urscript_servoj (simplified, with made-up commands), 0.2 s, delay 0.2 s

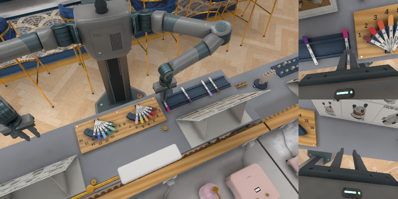R joints 114 71 -113 106 97 -87 25, 532 -481 113, 0 0 -100, 14 -99 0, 38. L joints 106 51 -119 134 86 -71 88, 439 247 26, 0 0 -100, 13 -99 0, 10. Torso joints 764. Base. Camera 1054 -22 1067, -51 15 -85, 27 96 1
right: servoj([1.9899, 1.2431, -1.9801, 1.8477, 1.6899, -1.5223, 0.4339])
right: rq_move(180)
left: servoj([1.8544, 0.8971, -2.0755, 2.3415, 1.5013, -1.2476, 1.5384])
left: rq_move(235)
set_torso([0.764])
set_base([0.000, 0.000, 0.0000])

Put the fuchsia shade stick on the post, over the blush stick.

right: servoj([1.9879, 1.2432, -1.9810, 1.8465, 1.6890, -1.5199, 0.4326])
left: servoj([1.9275, 0.8189, -2.0156, 2.3228, 1.6291, -1.2780, 1.4493])
left: rq_move(255)
set_torso([0.765])
set_base([0.000, 0.000, -0.0005])
